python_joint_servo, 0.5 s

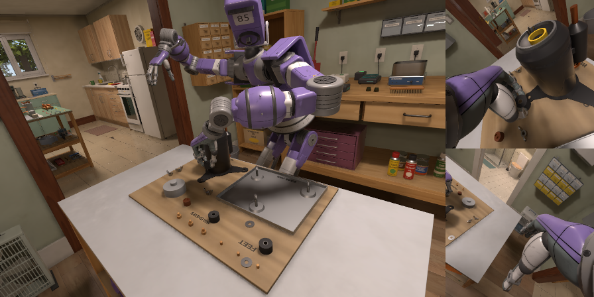R joints 125 68 -61 115 94 -88 24, 458 -238 353, 0 0 -100, 91 42 0, 96, tips 15 -12 123, 21 106 124, 4 106 125, -13 107 122. L joints 89 69 -66 103 103 -60 -42, 479 244 98, 0 0 -100, -38 92 0, 22, tips 15 -29 124, 24 -67 125, 6 -66 124, -10 -43 56. Torso joints 414. Base. Camera 725 910 454, -39 -83 -40, -88 47 -13
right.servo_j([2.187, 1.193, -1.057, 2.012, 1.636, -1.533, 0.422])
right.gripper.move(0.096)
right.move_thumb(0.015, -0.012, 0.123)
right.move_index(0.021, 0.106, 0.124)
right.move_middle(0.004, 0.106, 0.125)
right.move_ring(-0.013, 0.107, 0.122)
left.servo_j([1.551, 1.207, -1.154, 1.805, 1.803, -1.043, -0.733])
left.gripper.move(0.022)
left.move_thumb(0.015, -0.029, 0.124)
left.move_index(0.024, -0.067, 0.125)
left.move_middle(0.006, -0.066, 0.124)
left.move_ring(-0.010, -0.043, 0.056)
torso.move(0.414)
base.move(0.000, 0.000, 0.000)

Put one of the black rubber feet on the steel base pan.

right.servo_j([2.187, 1.193, -1.057, 2.012, 1.635, -1.534, 0.423])
left.servo_j([1.396, 1.564, -1.118, 2.027, 2.069, -1.061, -1.149])
left.gripper.move(0.007)
left.move_thumb(0.016, -0.044, 0.120)
left.move_index(0.022, -0.058, 0.123)
left.move_middle(0.006, -0.061, 0.123)
